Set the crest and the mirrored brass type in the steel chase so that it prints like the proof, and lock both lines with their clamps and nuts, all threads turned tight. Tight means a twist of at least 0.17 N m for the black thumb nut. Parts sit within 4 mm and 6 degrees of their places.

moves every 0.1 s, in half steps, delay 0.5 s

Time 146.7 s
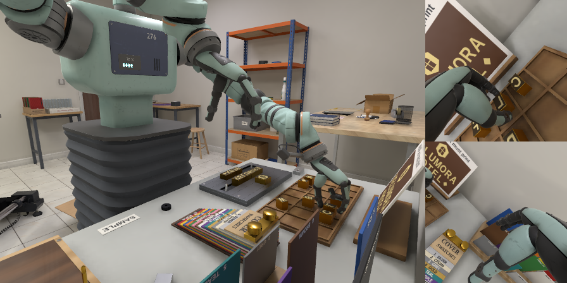C513 R508514354500600500576500435081t513490603i518589604m503590605e434443327 L569570380500600500427500568016t512481604i512440605m505464563e536513468

L497480501t501488497m500500497
L497454501t501487497i502512497m500500497
L486442519t501488497m500500497
L467450552501500503500
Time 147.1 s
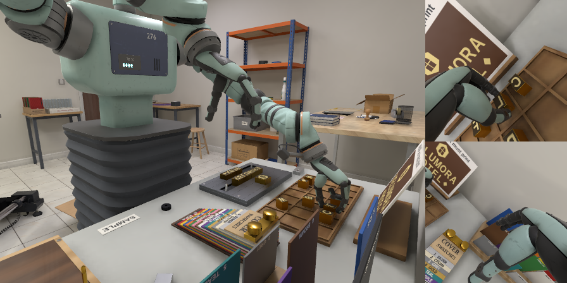C513 R508514354500600500576500435081t513490603i518589604m503590605e434443327 L569570380500600500427500568012t512478604i513443605m505464562e536513468

L453466577m500500497e509504578
L445482590503498503500e503506585
L442492593505498506500
L442496591m500500498
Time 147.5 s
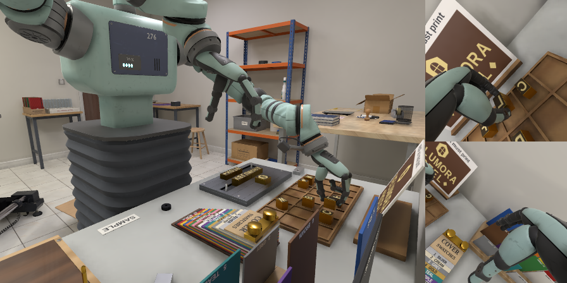C513 R508514354500600500576500435081t513490603i518589604m503590605e434443327 L569564380500600500427500568010t513477604i513444605m505464558e537512469

L442498591503498505500
L440500592505498506500
L440502592
L442502593505498504500m500499499
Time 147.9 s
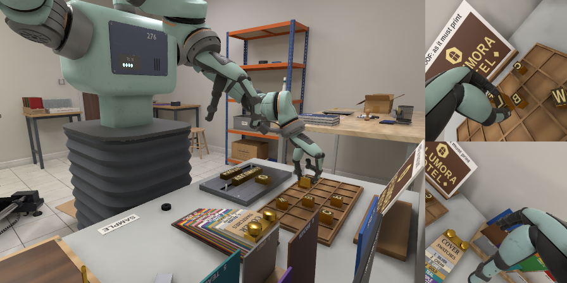C513 R508514354500600500576500435081t513490603i518589604m503590605e434443327 L557558400498600501426498567010t513477604i513444605m506464555e538514490

L442504593505498506500e477478579
L442506591505498506500
L443508589
L444512585503500505500
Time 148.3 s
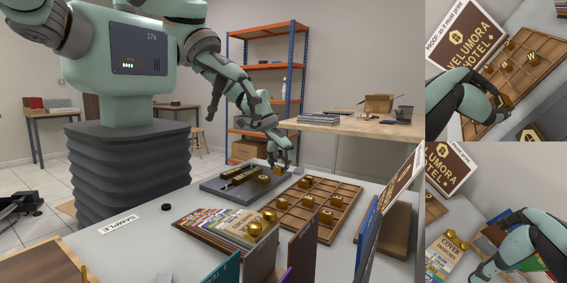C513 R508514354500600500576500435081t513490603i518589604m503590605e434443327 L546558417496600503425495566010t513477604i513444605m506464554e535514504

L456518566
L476530536504498501500
L489528515
L494512505
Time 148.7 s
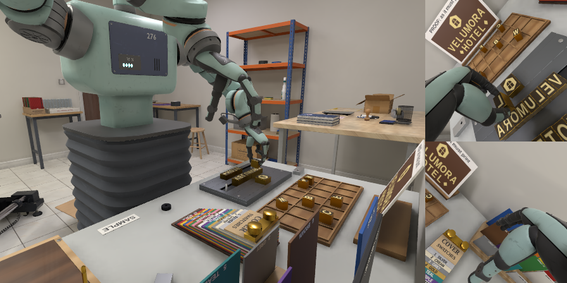C513 R509514354500600500576500435081t513490603i518589604m503590605e434443327 L534559437493600505425491565011t513477604i513444605m506463553e529510523

hold
hold
hold
L497500501497498501500
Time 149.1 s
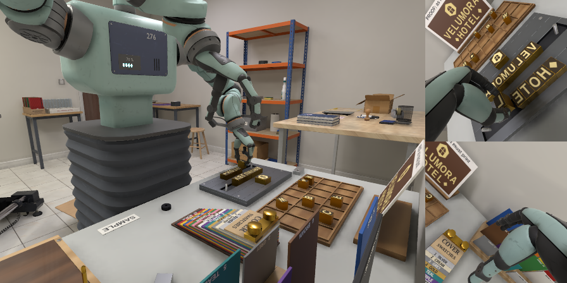C513 R508514354500600500576500435081t513490603i518589604m503590605e434444327 L526565449491599507424489565011t513477604i513444605m506463553e521507535

L497506501497496501500
L497506501498496499500
L498504499
L499502497499500497500
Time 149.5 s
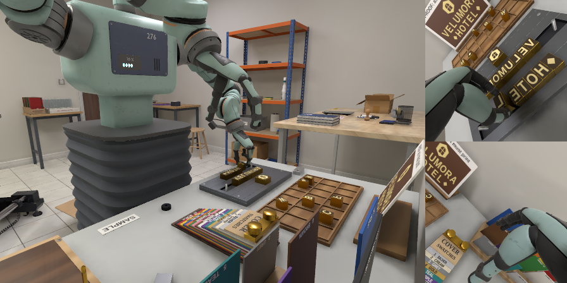C513 R509514354500600500576500435081t513490603i518589604m503590605e434444327 L526566450491599507424489565011t513477604i513444605m506463553e521507535

L499500497495500494500
L497500501492500491500t502488497m500499500
L495502503491500489500
L494502500493500489500
